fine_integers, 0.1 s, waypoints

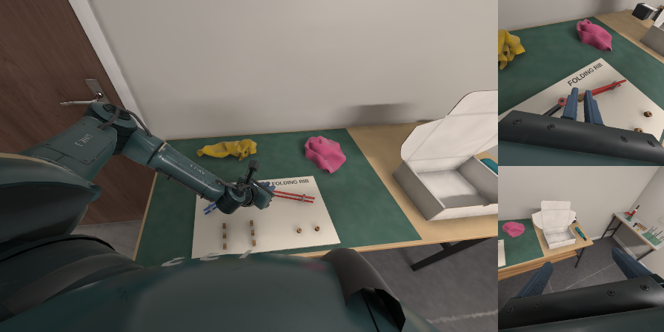R 214 -577 568, 87 -11 -48, 12 -90 43, 110. L 491 132 82, 77 -27 -58, -33 -94 0, 12. Base. Head 24 48. Camera 101 32 633, 61 27 -75, 41 -91 0
21371,-57698,56766,24118,4704,13870,11000,49094,13150,8152,26281,-4432,13534,1230,0,0,0,4212,8430

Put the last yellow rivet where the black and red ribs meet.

21379,-57727,56753,24117,4704,13865,11000,49868,15962,7552,26671,-3546,13735,0,1,-1,-1,4206,8430
